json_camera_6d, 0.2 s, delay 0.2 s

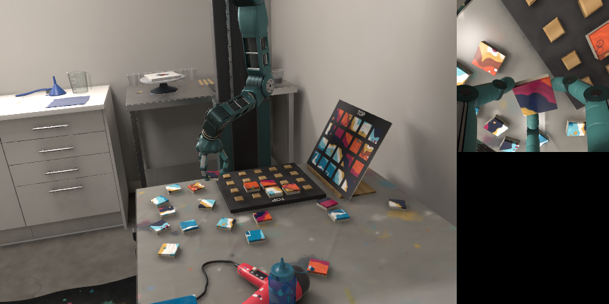R -64 80 1439, 6 93 36, 61 26 -75, 58, tips 0 -37 152, 32 18 152, -33 19 152. Base. Camera 705, -6 -93 -37
{"arm": {"position": [-0.064, 0.080, 1.439], "rotation": [0.794, -0.266, 0.547, 0.605, 0.256, -0.754], "gripper": 0.058, "thumb": [0.000, -0.037, 0.152], "index": [0.032, 0.018, 0.152], "middle": [-0.033, 0.019, 0.152]}, "base": [0.000, 0.000, 0.000]}

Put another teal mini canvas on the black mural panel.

{"arm": {"position": [-0.020, 0.053, 1.514], "rotation": [0.993, -0.019, -0.119, -0.104, 0.370, -0.923], "gripper": 0.043, "thumb": [0.000, -0.031, 0.151], "index": [0.024, 0.014, 0.150], "middle": [-0.026, 0.013, 0.150]}, "base": [0.000, 0.000, 0.000]}
